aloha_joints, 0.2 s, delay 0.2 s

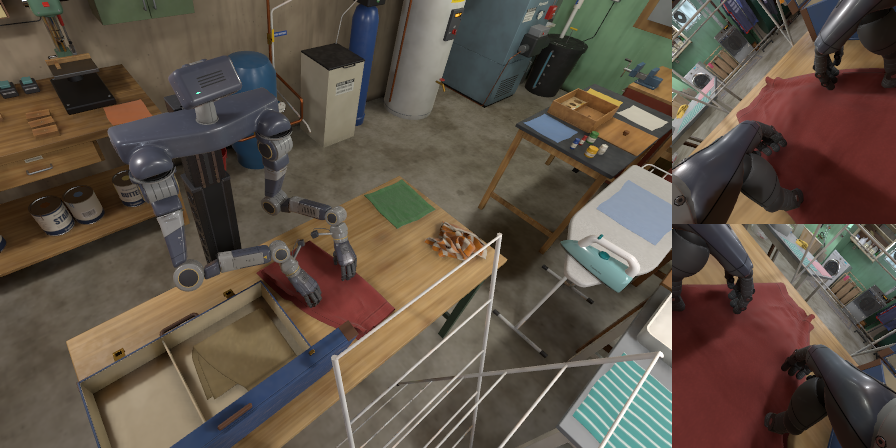R joints 4 42 -80 79 11 -65 56, 460 104 27, 0 0 -100, 92 38 0, 66, tips 15 6 125, 21 87 125, 4 87 125, -12 88 121, -27 87 110. L joints 17 1 6 100 22 -72 -38, 444 279 27, 0 0 -100, -97 22 0, 66, tips 15 -6 124, 21 -88 126, 4 -88 125, -13 -88 122, -28 -88 109. Torso joints 616. Base. Camera 1044 -350 1235, -49 47 -73, 62 78 9
[0.301, 0.025, 0.106, 1.746, 0.384, -1.250, -0.655, 0.69, 0.015, -0.006, 0.124, 0.021, -0.088, 0.126, 0.004, -0.088, 0.125, -0.013, -0.088, 0.122, -0.028, -0.088, 0.109, 0.067, 0.725, -1.395, 1.373, 0.190, -1.131, 0.975, 0.69, 0.015, 0.006, 0.125, 0.021, 0.087, 0.125, 0.004, 0.087, 0.125, -0.012, 0.088, 0.121, -0.027, 0.087, 0.110, 0.616, 0.000, 0.000, 0.000]

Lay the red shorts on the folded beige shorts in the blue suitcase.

[0.299, 0.017, 0.106, 1.714, 0.389, -1.211, -0.669, 0.70, 0.015, -0.006, 0.124, 0.021, -0.088, 0.126, 0.004, -0.087, 0.125, -0.013, -0.088, 0.122, -0.028, -0.090, 0.109, 0.062, 0.710, -1.398, 1.342, 0.176, -1.098, 0.979, 0.69, 0.015, 0.007, 0.125, 0.021, 0.087, 0.125, 0.004, 0.088, 0.125, -0.012, 0.088, 0.121, -0.027, 0.090, 0.109, 0.616, 0.000, 0.000, 0.000]
